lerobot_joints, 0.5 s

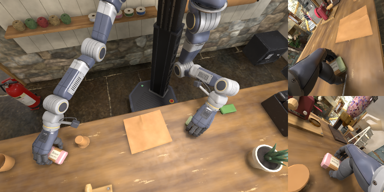R joints -7 63 -9 20 10 -28 -3, 799 -75 926, 30 6 -95, 93 19 31, 51, tips 14 12 124, 21 77 125, 4 78 125, -13 77 122, -28 74 109. L joints 50 4 5 115 32 -98 -52, 340 388 918, 0 0 -100, -99 13 0, 74, tips 15 -2 125, 21 -90 125, 4 -91 125, -12 -91 121, -28 -92 108. Torso joints 642. Camera 660 306 1608, -41 -26 -87, -53 85 0
{"right_j1.pos": -7.2, "right_j2.pos": 63.0, "right_j3.pos": -8.5, "right_j4.pos": 20.0, "right_j5.pos": 10.5, "right_j6.pos": -27.8, "right_j7.pos": -3.2, "right_grip.pos": 53, "right_thumb_x.pos": 14.3, "right_thumb_y.pos": 11.6, "right_thumb_z.pos": 124.1, "right_index_x.pos": 20.5, "right_index_y.pos": 77.3, "right_index_z.pos": 125.4, "right_middle_x.pos": 4.3, "right_middle_y.pos": 77.8, "right_middle_z.pos": 125.5, "right_ring_x.pos": -12.6, "right_ring_y.pos": 76.5, "right_ring_z.pos": 121.5, "right_little_x.pos": -27.8, "right_little_y.pos": 73.6, "right_little_z.pos": 108.9, "left_j1.pos": 49.9, "left_j2.pos": 3.9, "left_j3.pos": 5.0, "left_j4.pos": 115.4, "left_j5.pos": 32.4, "left_j6.pos": -98.1, "left_j7.pos": -51.6, "left_grip.pos": 77, "left_thumb_x.pos": 15.0, "left_thumb_y.pos": -2.1, "left_thumb_z.pos": 124.6, "left_index_x.pos": 21.3, "left_index_y.pos": -90.4, "left_index_z.pos": 125.3, "left_middle_x.pos": 3.9, "left_middle_y.pos": -90.9, "left_middle_z.pos": 125.2, "left_ring_x.pos": -12.4, "left_ring_y.pos": -91.2, "left_ring_z.pos": 121.4, "left_little_x.pos": -27.6, "left_little_y.pos": -92.3, "left_little_z.pos": 108.1, "t1.pos": 641.8}

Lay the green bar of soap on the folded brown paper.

{"right_j1.pos": -7.2, "right_j2.pos": 62.9, "right_j3.pos": -8.5, "right_j4.pos": 20.0, "right_j5.pos": 10.6, "right_j6.pos": -27.7, "right_j7.pos": -3.3, "right_grip.pos": 38, "right_thumb_x.pos": 15.1, "right_thumb_y.pos": 39.5, "right_thumb_z.pos": 118.5, "right_index_x.pos": 21.0, "right_index_y.pos": 61.8, "right_index_z.pos": 122.6, "right_middle_x.pos": 4.1, "right_middle_y.pos": 68.2, "right_middle_z.pos": 123.4, "right_ring_x.pos": -12.3, "right_ring_y.pos": 72.7, "right_ring_z.pos": 121.0, "right_little_x.pos": -27.8, "right_little_y.pos": 73.4, "right_little_z.pos": 108.9, "left_j1.pos": 49.9, "left_j2.pos": 3.9, "left_j3.pos": 5.0, "left_j4.pos": 115.4, "left_j5.pos": 32.4, "left_j6.pos": -98.1, "left_j7.pos": -51.6, "left_grip.pos": 59, "left_thumb_x.pos": 15.1, "left_thumb_y.pos": -9.7, "left_thumb_z.pos": 124.6, "left_index_x.pos": 21.2, "left_index_y.pos": -80.3, "left_index_z.pos": 125.3, "left_middle_x.pos": 3.9, "left_middle_y.pos": -80.8, "left_middle_z.pos": 125.3, "left_ring_x.pos": -12.3, "left_ring_y.pos": -81.0, "left_ring_z.pos": 121.4, "left_little_x.pos": -27.2, "left_little_y.pos": -86.0, "left_little_z.pos": 109.7, "t1.pos": 641.8}
